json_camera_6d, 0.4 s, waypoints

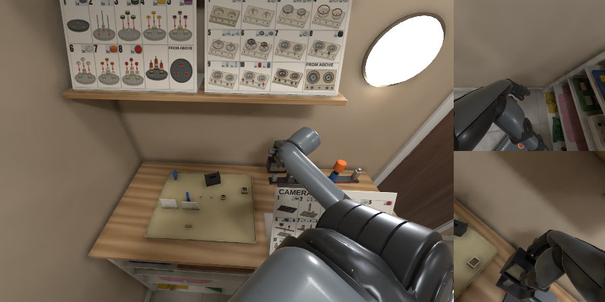R 212 41 715, 1 72 69, 0 -69 72, 29, tips 16 25 123, 26 71 125, 6 70 124, -14 42 56. L -358 778 526, 41 -1 91, 81 -46 -37, 96, tips 17 13 122, 29 -106 123, 6 -107 125, -18 -107 121. Base. Head -40 42. Camera 1656, 0 -74 -67
{"right": {"position": [0.212, 0.041, 0.715], "rotation": [-1.000, 0.005, 0.007, 0.002, -0.690, 0.724], "gripper": 0.029, "thumb": [0.016, 0.025, 0.123], "index": [0.026, 0.071, 0.125], "middle": [0.006, 0.070, 0.124], "ring": [-0.014, 0.042, 0.056]}, "left": {"position": [-0.358, 0.778, 0.526], "rotation": [-0.424, -0.888, 0.180, 0.806, -0.460, -0.373], "gripper": 0.096, "thumb": [0.017, 0.013, 0.122], "index": [0.029, -0.106, 0.123], "middle": [0.006, -0.107, 0.125], "ring": [-0.018, -0.107, 0.121]}, "base": [0.000, 0.000, 0.000], "head": [-0.697, 0.732]}

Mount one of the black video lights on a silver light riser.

{"right": {"position": [0.212, 0.047, 0.720], "rotation": [-1.000, 0.005, 0.007, 0.002, -0.691, 0.723], "gripper": 0.015, "thumb": [0.019, 0.048, 0.116], "index": [0.025, 0.060, 0.121], "middle": [0.006, 0.059, 0.120], "ring": [-0.013, 0.042, 0.056]}, "left": {"position": [-0.358, 0.778, 0.526], "rotation": [-0.422, -0.888, 0.182, 0.805, -0.459, -0.375], "gripper": 0.096, "thumb": [0.017, 0.013, 0.122], "index": [0.029, -0.106, 0.123], "middle": [0.006, -0.107, 0.125], "ring": [-0.018, -0.107, 0.121]}, "base": [0.000, 0.000, 0.000], "head": [-0.696, 0.732]}
